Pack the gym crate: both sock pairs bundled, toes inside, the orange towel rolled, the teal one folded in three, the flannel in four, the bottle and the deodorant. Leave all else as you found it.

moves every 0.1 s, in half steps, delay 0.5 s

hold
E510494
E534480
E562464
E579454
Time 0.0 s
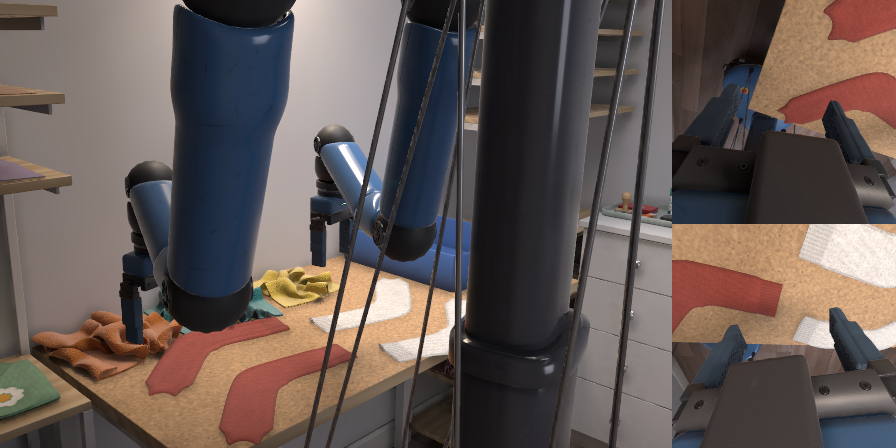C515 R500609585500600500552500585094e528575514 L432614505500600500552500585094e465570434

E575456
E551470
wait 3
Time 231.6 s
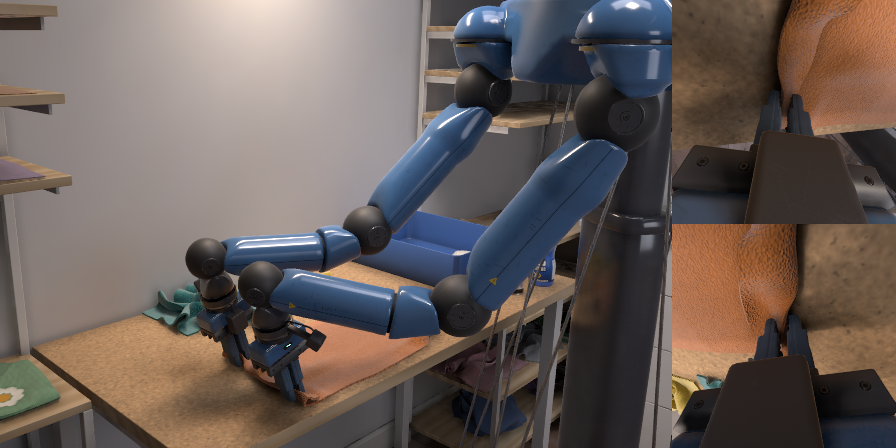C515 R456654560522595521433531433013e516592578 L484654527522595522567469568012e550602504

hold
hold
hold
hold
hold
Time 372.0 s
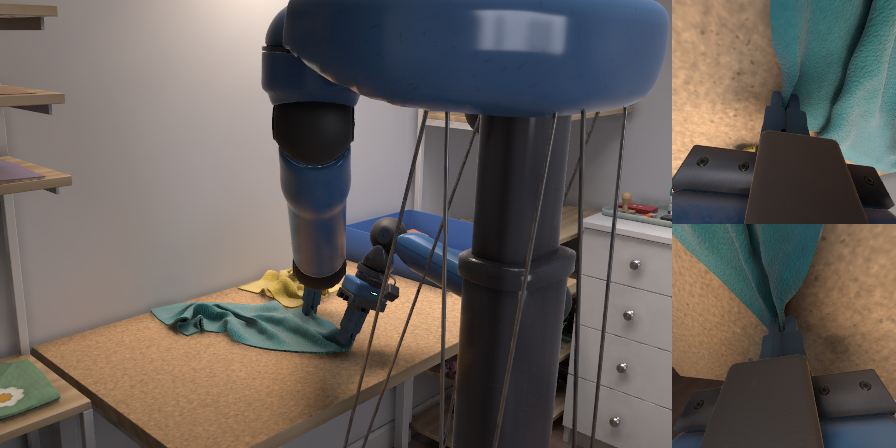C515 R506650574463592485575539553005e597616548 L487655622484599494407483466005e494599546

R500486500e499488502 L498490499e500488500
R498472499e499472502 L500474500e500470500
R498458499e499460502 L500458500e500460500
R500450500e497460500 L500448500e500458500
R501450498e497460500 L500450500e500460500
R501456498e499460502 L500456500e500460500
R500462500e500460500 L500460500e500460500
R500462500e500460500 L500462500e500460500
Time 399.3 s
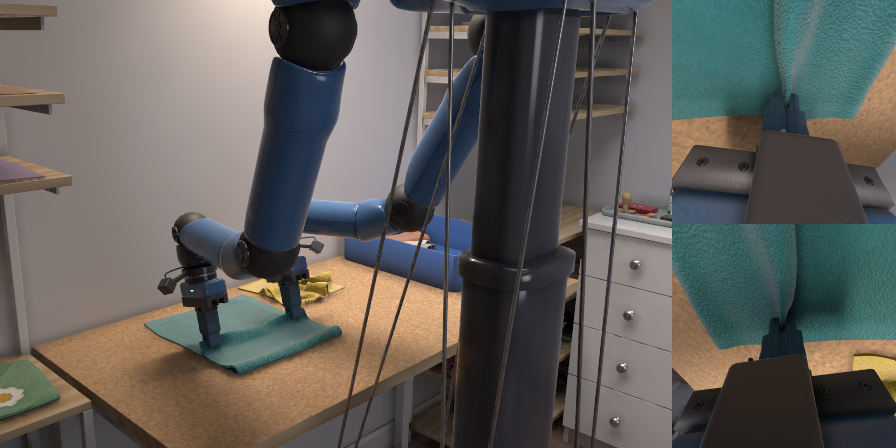C515 R480651608518597482433526570004e538581580 L441651570518597481567474431004e474583515

hold
hold
hold
R498498503500500500510 L499498502500500500510
R496498505499500502522 L496496505500502500522
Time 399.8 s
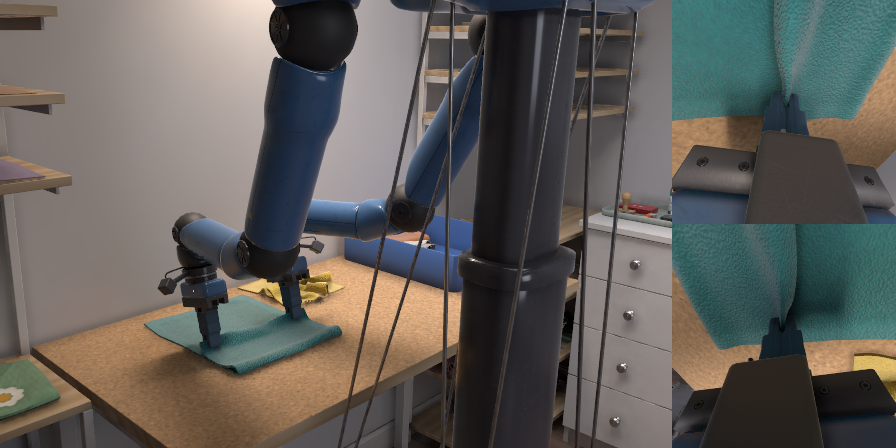C515 R480651607518597482433526570004e538581580 L441651570517597482567475431004e474583515

R495498506 L493496505
R495496506502500501536 L493496505501500498536
R493496505 L493496505
R495496503 L496498505
L498498503
R499498502
hold
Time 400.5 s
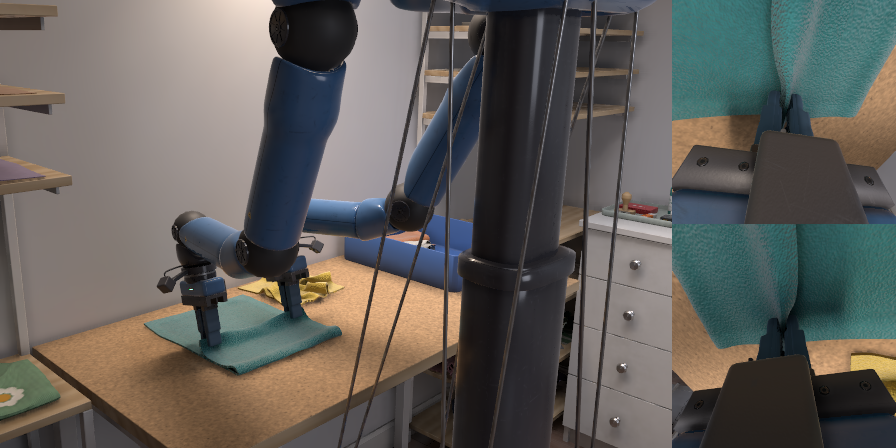C515 R479651608517597481433525570015e537580580 L440651571517597482567475430018e474583516

hold
R495486506503500505504 L495486506505500507504
R487470513510500510507 L487470513510500510507
R480456520516500515500 L481454521515500517500
R473446525519500518500 L473444527520500520505
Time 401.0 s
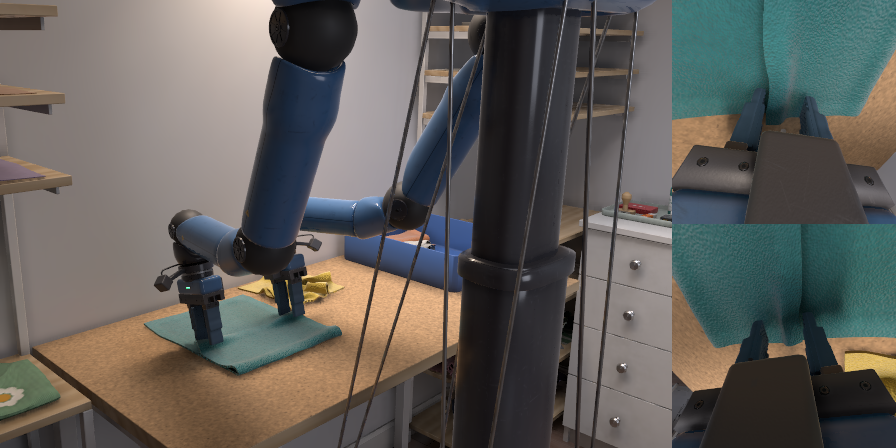C515 R478650609517597482433525570040e536580581 L439650572518597482567475430040e473582517

R468440531522500520500 L469440534521500522500
R463440534521500522500 L464442536521500522500
R459446536521500522500 L463446537522500520500
R456450537521500519500 L461452540521500519500
R455456538516500515497 L458456544516500515500
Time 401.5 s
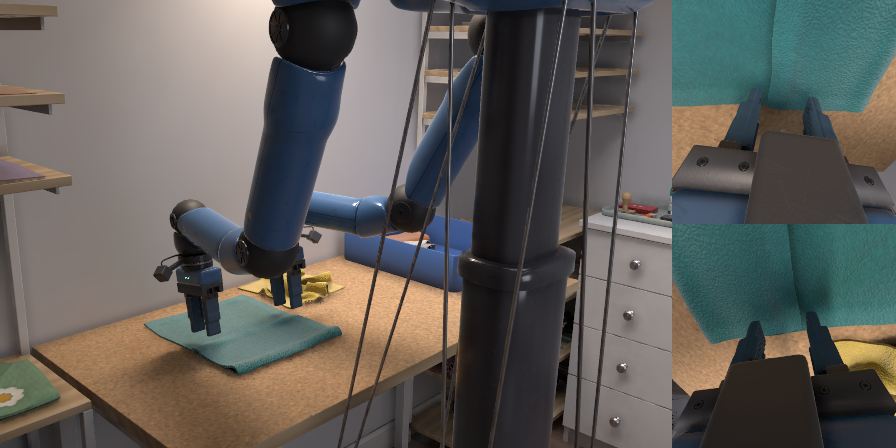C515 R475644612510599489431515571047e539581579 L436644575510599489568485429047e475583515

R454462543511500511500 L457460545511500511500
R451466546510500510500 L453466547510500510497
R450470547510500510500 L452472549510500510497
R459478539509500507500 L461478540507500508500
R469486527506500505500 L472486529506500505497
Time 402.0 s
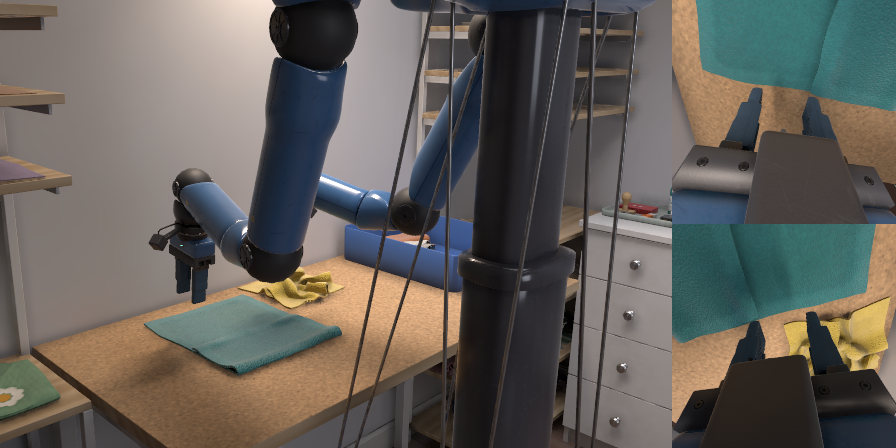C515 R465629621491599509431487571047e540582578 L427629585491599509569513429046e476584514

R485492513 L485492516
L495496503502500501500
R500498500
hold
hold
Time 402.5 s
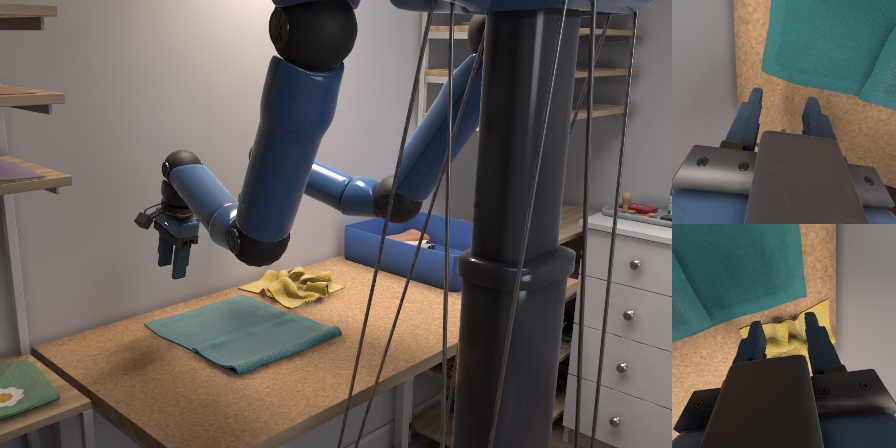C515 R452620633482597519433474569044e532577584 L414620597482597518567526430043e470579522

hold
R500504500 L501504498
R501514498e501514498 L501514498e501514498
R501528498e501532498 L501528498e500530500
R500540500e501542498 L500540500e500542500
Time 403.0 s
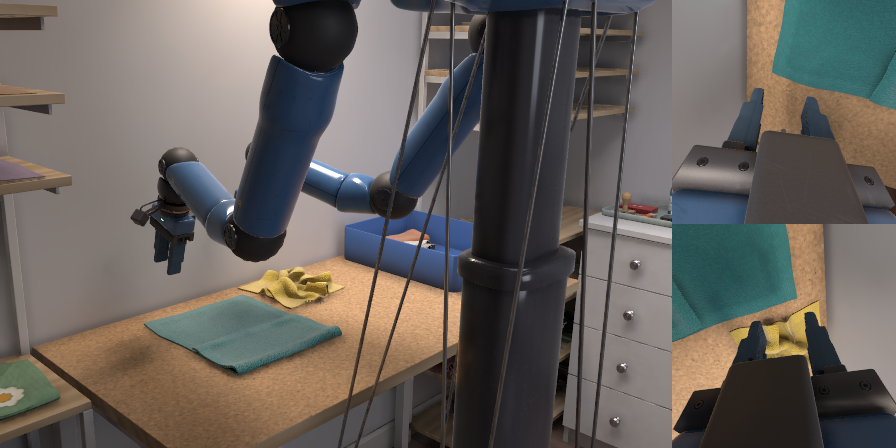C515 R450619635481596520433472569044e530576585 L412619599480596520567528431043e468578523

R499550502e501544498 L499550502e500544500
R500552500e501544498 L500552500e501544498
R501546498e501542498 L501546498e501542498
R501538498e500540500 L502538501e500540500
R501538498e500540500 L502538501e500540500
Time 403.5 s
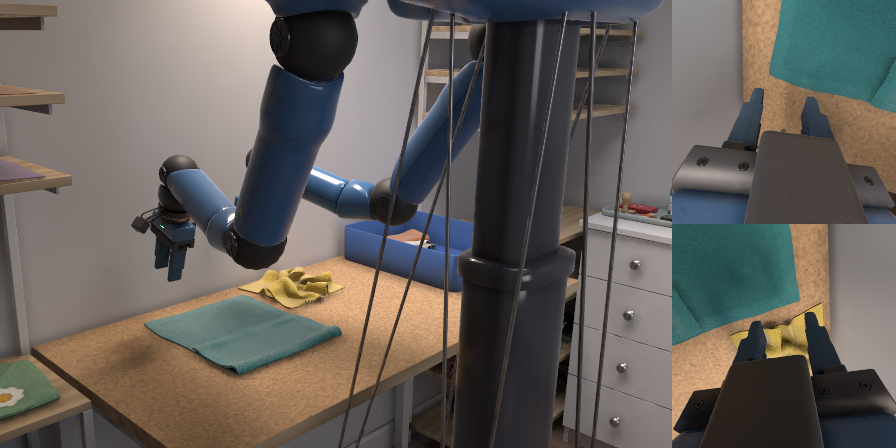C515 R450624635481596520433472569044e530579584 L412624599480596520567528431043e469582523

R500540500e500540500 L500540500e500540500
R500540500e500540500 L500540500e500540500
R500538500e500540500 L500538500e500540500
R500534500e500540500 L500534500e500540500
R500524500e499540502 L501524498e499540502
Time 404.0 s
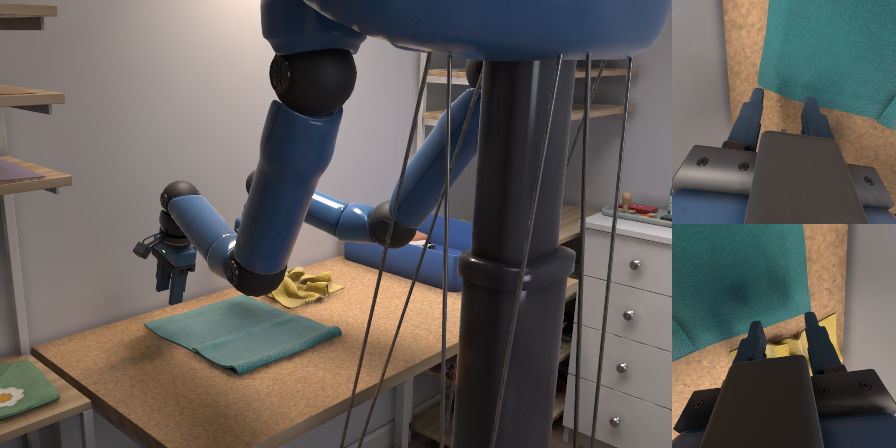C515 R450637635481596520433472569044e530590584 L412637599480596520567528431043e469593523

R500510500 L501510498
hold
hold
hold
hold
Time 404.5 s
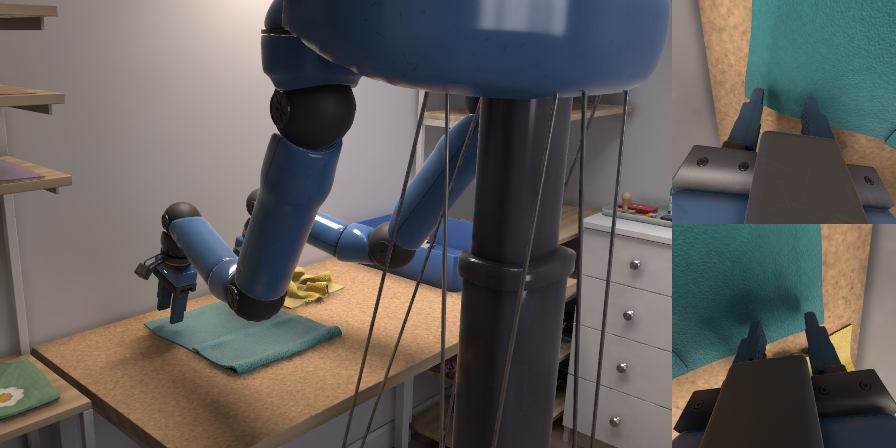C515 R450648635481596520433472569044e530602584 L412648599480596520567528431043e469604523

R497502508495500496500 L493502505495500496500
R492504514492500491500 L487504510491500493500
R488508521487500487500 L480508515487500487500
R487514523482500484500 L479514517484500482500
R488518519481500482500 L483518515482500481500
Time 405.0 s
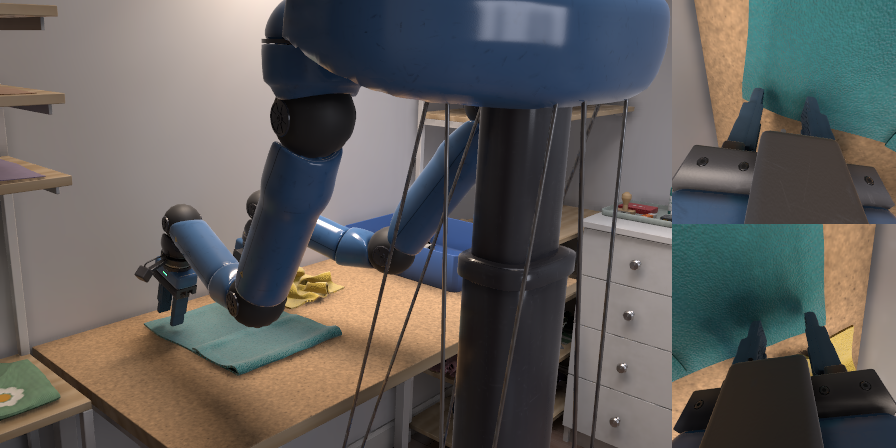C515 R450648635481596520433472569044e530604585 L413648599480596520567528431043e469607523

R490520513482500484500 L489520511482500484500
R494518508489502489500 L493518505487500487500
R498514503493502492500 L498514503493500492500
R500508500 L500508500497500498500
hold
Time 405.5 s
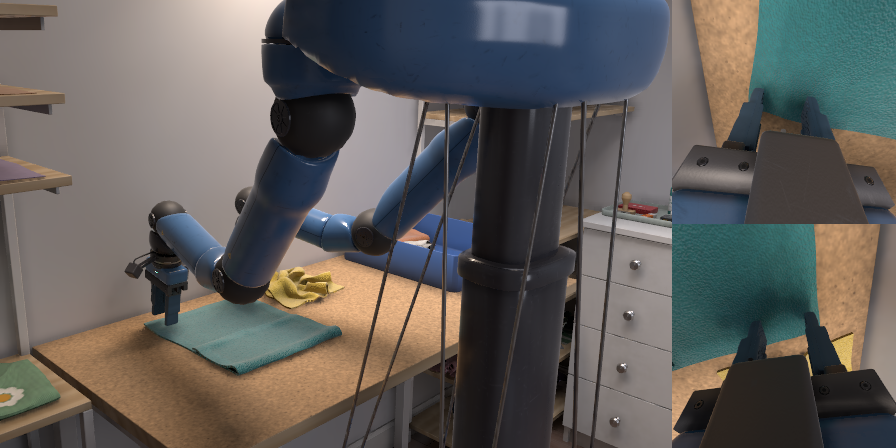C515 R447651640491599508431488571044e522597591 L408651602491599509569512428043e461600531

hold
hold
hold
hold
R501502498 L500502500
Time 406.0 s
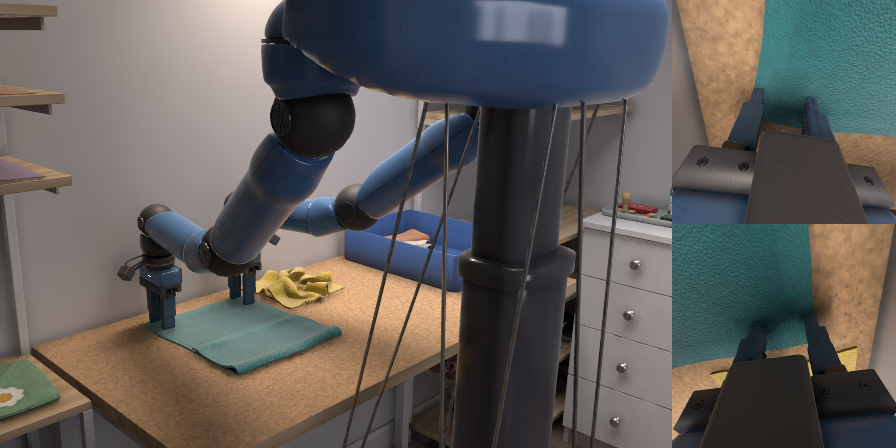C515 R446654641500600500431500573044e513585598 L407654604500600500569500428043e454591540

L500504500
R500504500 L500504500
R500506500
L500506500
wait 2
R500506500
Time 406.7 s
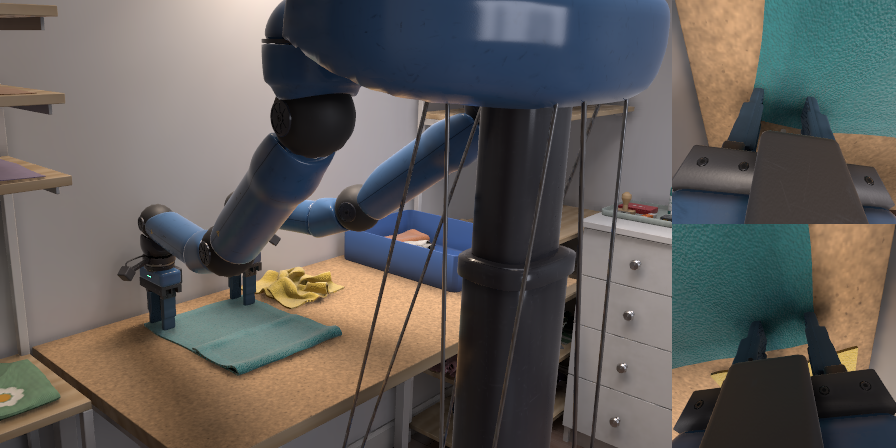C515 R446655641499600501431499572044e513586598 L407655604499600500569500428043e455591540

R501506498498500499490 L501506498500500500490
R504506495 L504506495500500500490
R508506493500500500490 L508506493498500499490
R509506492 L509506492
R510508490 L508506493500500500490
R508506493498500499490 L509506492500500500490
R508506493498500499490 L506508492500500500490
R508508493500500500490 L506508492498500499490
